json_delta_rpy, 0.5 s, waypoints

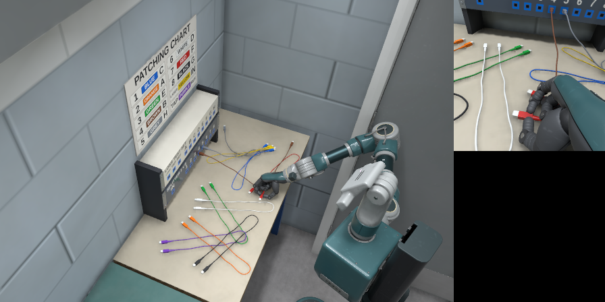R 477 -90 -1, -3 54 -84, 98 20 10, 0, tips 18 36 106, 20 57 108, 6 44 66, -10 40 59, -21 39 53. Base. Camera -102 791 1345, 46 -52 -72, -72 -69 4

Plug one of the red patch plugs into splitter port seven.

{"arm": {"position": {"x": 19.0, "y": -3.0, "z": 61.7}, "rotation": {"roll": 0.1, "pitch": 0.0, "yaw": -6.3}, "thumb": {"thumb_x": 1.0, "thumb_y": 6.1, "thumb_z": -3.0}, "index": {"index_x": -0.2, "index_y": -6.2, "index_z": -3.0}, "middle": {"middle_x": 0.0, "middle_y": 0.5, "middle_z": -3.0}, "ring": {"ring_x": 0.0, "ring_y": 1.1, "ring_z": -2.2}, "little": {"little_x": -0.3, "little_y": 2.0, "little_z": -2.4}}}
